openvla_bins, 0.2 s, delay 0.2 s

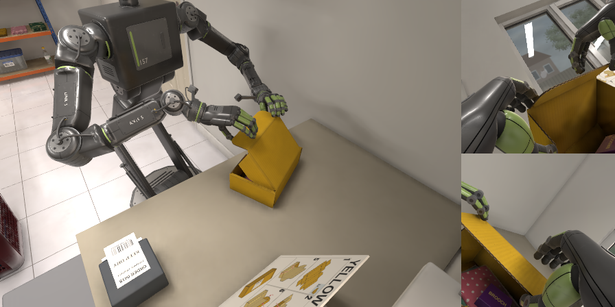R 37 -58 742, 55 65 53, 83 -34 -44, 56, tips 15 11 125, 21 82 126, 4 82 126, -13 82 122, -28 85 110. L 148 -120 873, 15 91 -39, -8 40 91, 67, tips 15 -6 124, 21 -88 125, 4 -87 125, -13 -87 122, -28 -89 109. Base. Camera 1460, 0 -74 -67

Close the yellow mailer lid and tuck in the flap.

141 119 136 140 116 170 145 128 129 128 128 128 128 128 128 128 128 128 128 128 128 128 128 128 128 128 128 128 173 128 128 128 128 128 128 128 128 128 128 128 128 128 128 128 128 128 128
